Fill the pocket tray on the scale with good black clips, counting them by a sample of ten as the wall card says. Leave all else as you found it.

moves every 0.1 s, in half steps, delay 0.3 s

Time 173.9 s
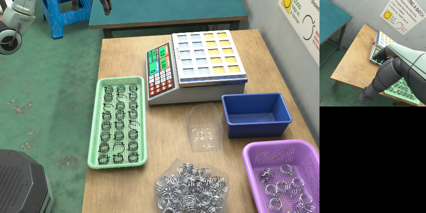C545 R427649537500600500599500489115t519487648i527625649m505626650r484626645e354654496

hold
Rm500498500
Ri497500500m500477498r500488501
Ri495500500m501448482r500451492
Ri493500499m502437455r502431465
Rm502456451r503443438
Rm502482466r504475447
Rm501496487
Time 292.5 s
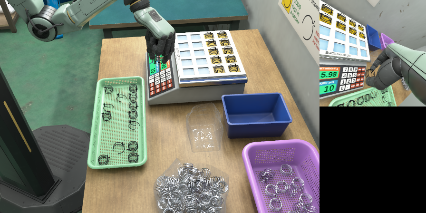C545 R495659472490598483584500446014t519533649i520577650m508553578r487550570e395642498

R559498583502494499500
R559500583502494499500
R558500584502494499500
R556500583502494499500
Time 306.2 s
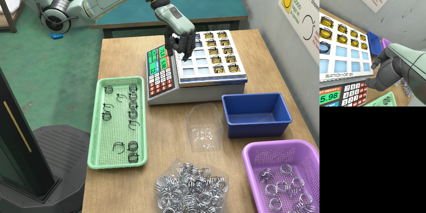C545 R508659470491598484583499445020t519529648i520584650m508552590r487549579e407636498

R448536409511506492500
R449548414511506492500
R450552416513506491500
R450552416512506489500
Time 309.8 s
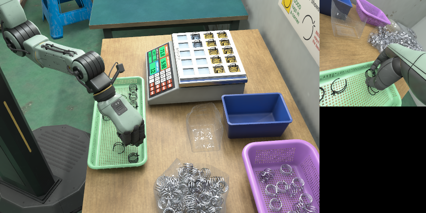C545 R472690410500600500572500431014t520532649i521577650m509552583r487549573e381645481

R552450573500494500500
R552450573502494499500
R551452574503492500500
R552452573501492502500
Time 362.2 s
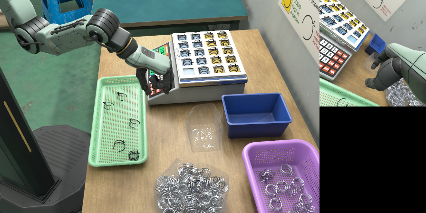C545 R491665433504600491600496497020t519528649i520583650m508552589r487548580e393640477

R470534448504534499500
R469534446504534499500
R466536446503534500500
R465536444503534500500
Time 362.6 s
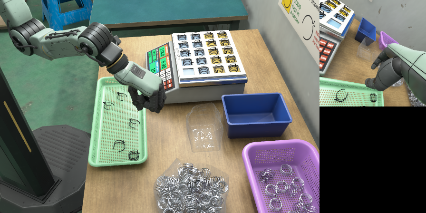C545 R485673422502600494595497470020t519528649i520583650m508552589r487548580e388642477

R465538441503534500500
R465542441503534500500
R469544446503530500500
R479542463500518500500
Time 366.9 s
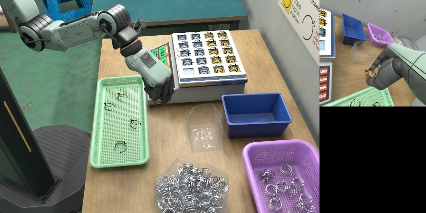C545 R494665431500600499580500440013t520534648i521579650m509553578r487550569e395640481

R558494584501492502500
R556502583502494499500
R552510576502494499500
R543514560
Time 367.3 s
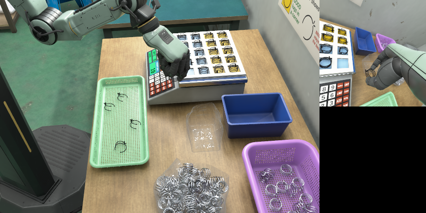C545 R506660449499600500583500445013t520534648i521579650m509553578r487550569e403637485

R529518541
R516516523
hold
hold
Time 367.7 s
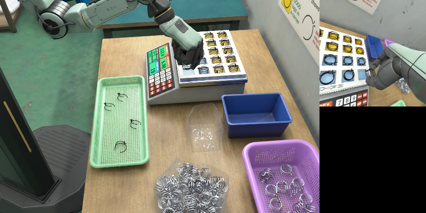C545 R517662464499600500585501448013t520534648i521579650m509553578r487550569e409634491

hold
hold
R498510501
R498520501500502500500t501504499i501495499
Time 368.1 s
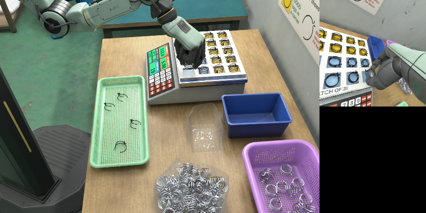C545 R518664466500600500585500448013t520534648i521579650m509553578r487550569e410634492

R498520501t500501500i500498500
R498512501t500499500i500501500
R499506498
R499504498t500499500i500501500
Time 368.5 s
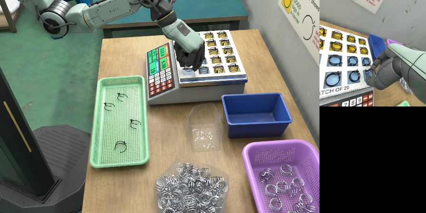C545 R518667466500600500585500447014t520533649i521579650m509553578r487550569e409634492

R500500500t500499500i500501500
R498496501t500497500i499503500
Rm500500501r500500501
Rm500499505r500499505
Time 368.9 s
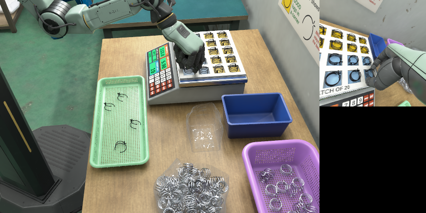C545 R518668466500600500585500447016t520532649i520581650m509553578r487550569e409635492

Rt500499500m499500507r500499507
Rm499500507r500499507
R500496500m500500506r500499505
R500480500m500499504r500499503
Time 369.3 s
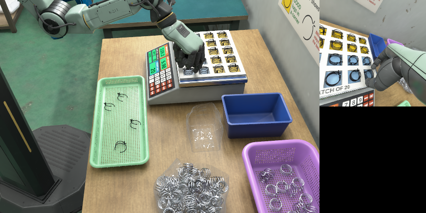C545 R518667466500600500585500447020t520529649i520584650m509553581r487550572e409635492

R493462500t500499500i500501500m500500503
R469454498t500495500i500504500r500500501
R440454496t500492500i500507500
R418464495500500500500t500490500i500509500
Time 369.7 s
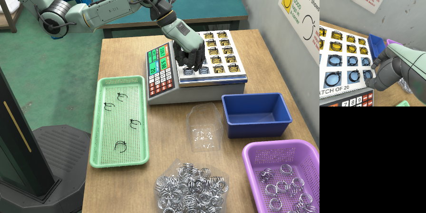C545 R518664466500600500585500447020t519529649i520584650m508552588r487548579e409634492

R406474496t500489500i500510500
R401480495
R398482494
R398482494
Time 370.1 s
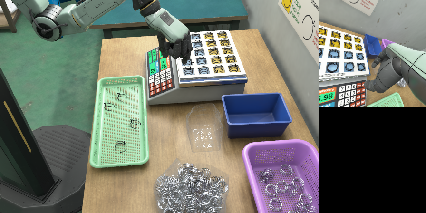C545 R504655465501600500585499447034t519520649i520593650m508552589r487548579e403638492

R401480495
R406482496
R415484494
R435488495
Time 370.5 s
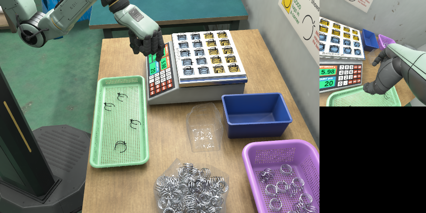C545 R481651464502600500585499447042t519514649i520598650m508552589r487548579e388645493

R456492497
R477498499
R493500500
hold
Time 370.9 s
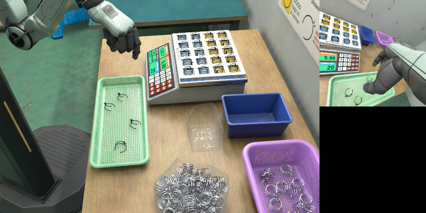C545 R465647463501600500585499447042t519514649i520598650m508552589r487548579e376648495

hold
hold
hold
hold
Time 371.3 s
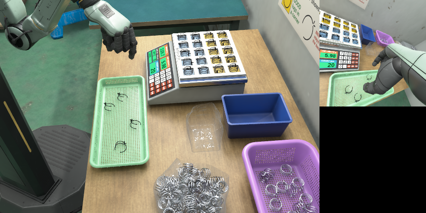C545 R463647463500600500585500447042t519514649i520598650m508552589r487548579e375648495

hold
hold
hold
hold
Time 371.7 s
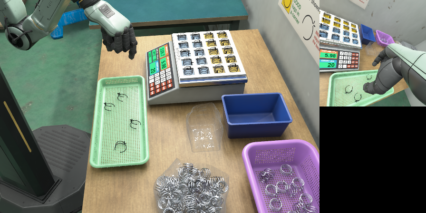C545 R463647463500600500585500447042t519514649i520598650m508552589r487548579e375648495

hold
hold
hold
hold
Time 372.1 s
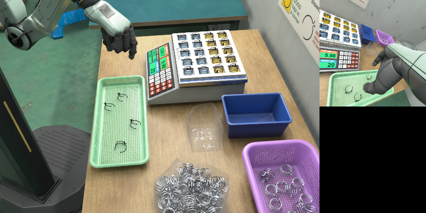C545 R463647463500600500585500447042t519514649i520598650m508552589r487548579e375648495

done
